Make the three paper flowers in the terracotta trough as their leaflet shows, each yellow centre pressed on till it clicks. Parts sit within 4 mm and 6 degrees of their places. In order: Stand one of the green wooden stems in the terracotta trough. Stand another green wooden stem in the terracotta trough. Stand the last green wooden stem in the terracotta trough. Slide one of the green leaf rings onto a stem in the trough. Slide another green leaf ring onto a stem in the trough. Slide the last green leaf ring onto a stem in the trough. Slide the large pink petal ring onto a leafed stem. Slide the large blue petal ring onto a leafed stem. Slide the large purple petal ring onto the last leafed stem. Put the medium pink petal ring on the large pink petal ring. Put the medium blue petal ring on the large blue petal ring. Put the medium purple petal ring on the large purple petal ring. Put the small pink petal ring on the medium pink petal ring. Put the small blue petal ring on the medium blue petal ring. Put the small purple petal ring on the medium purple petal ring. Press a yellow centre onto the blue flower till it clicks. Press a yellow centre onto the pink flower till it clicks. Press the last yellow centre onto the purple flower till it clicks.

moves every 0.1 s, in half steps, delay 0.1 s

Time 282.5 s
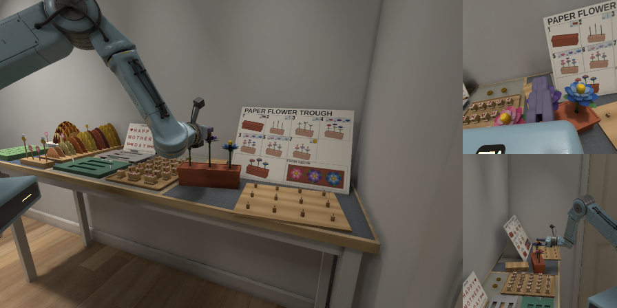C515 R482529429541501591591499459000e415462383

hold
R500518500
R500520500
hold
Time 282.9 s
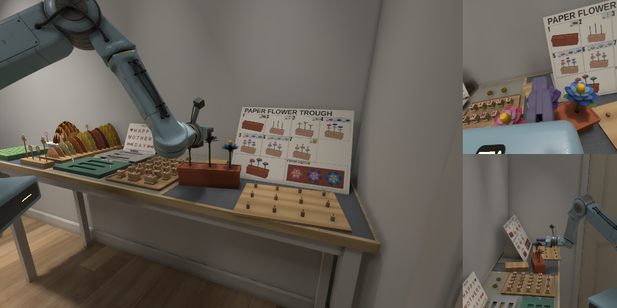C515 R481529429541501591591499459000e415462383

hold
hold
hold
R500520500
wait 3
R501522498
hold
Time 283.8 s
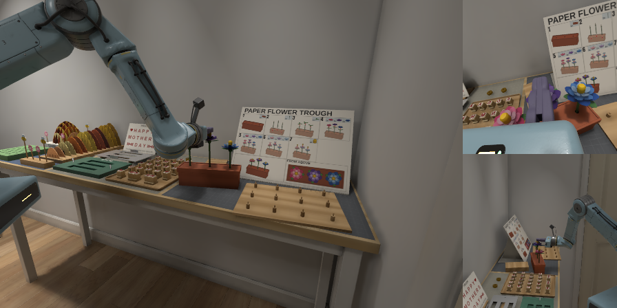C515 R481529429541500591591499459000e415462383

R500524500
hold
hold
hold
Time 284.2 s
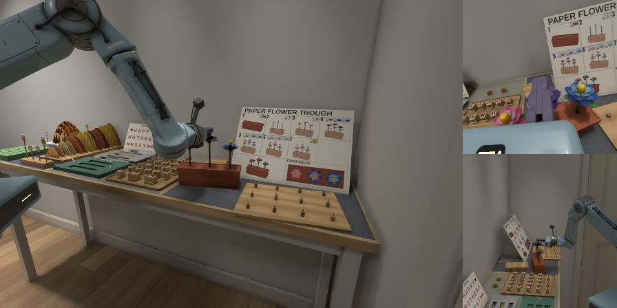C515 R481529429541500591591499459000e415462383

hold
R501526498
hold
hold
hold
hold
R500528500
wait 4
R500530500
hold
hold
hold
R501532498
hold
hold
hold
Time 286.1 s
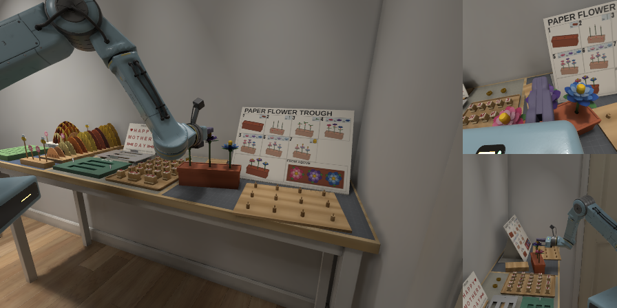C515 R482529429541499591591498459000e416462383

hold
R500534500
hold
R500536500
hold
hold
hold
R500538500
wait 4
R500540500
hold
hold
R500540497
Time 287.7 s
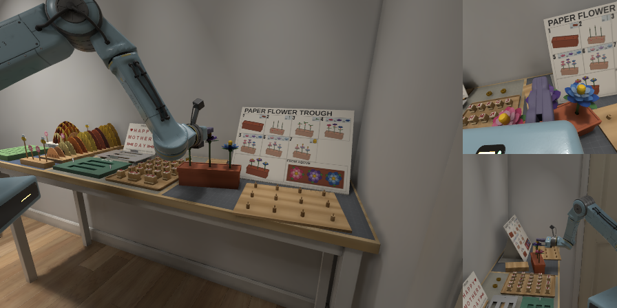C515 R482529429541499591591498459000e416463383

hold
hold
R500540500
hold
R500542500
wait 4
R500544500
hold
hold
hold
